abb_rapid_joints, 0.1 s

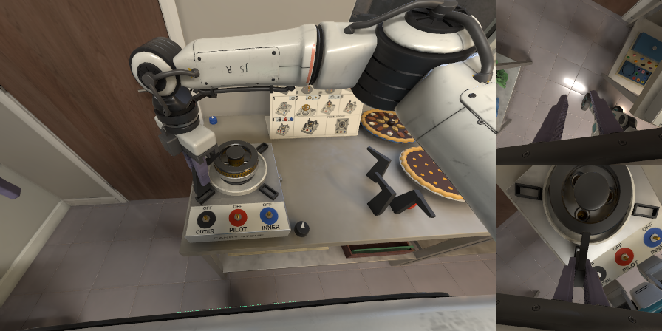R joints 105 -5 -97 79 -74 85 -53, 413 97 148, 1 0 -100, -71 -71 0, 15. L joints 117 89 -92 112 101 -113 -122, 330 450 228, 0 0 -100, 54 -84 0, 44. Torso joints 388. Base. Camera 148 -5 494, 65 -5 -76, -7 -100 0
T_ROB_R: MoveAbsJ [104.7,-4.5,-97.2,78.7,-74.3,84.8,-53.3], vmax, fine, tool0;
T_ROB_R: g_MoveTo 14.5;
T_ROB_L: MoveAbsJ [117.2,88.6,-91.5,111.9,100.9,-113.4,-121.5], vmax, fine, tool0;
T_ROB_L: g_MoveTo 43.8;
Set_torso [387.9];
Set_base [0.0,0.0,0.0];

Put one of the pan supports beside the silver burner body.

T_ROB_R: MoveAbsJ [104.1,-4.4,-97.7,79.1,-74.8,84.2,-53.2], vmax, fine, tool0;
T_ROB_R: g_MoveTo 0.0;
